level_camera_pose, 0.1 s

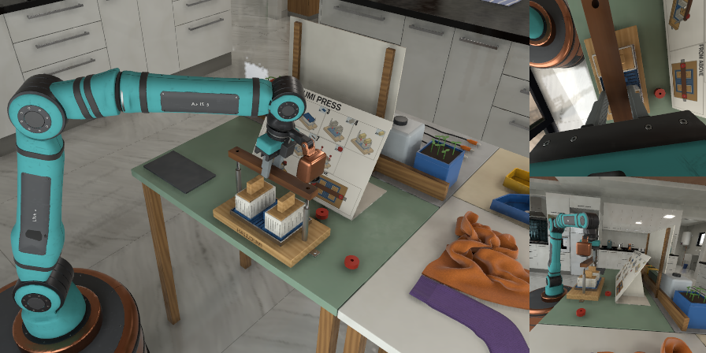R 17 714 1022, -15 98 14, 68 0 73, 33. Camera 913, 0 59 81, 100 0 0
R504679505485598514568500573033

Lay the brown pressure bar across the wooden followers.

R504680505485598514568500573000
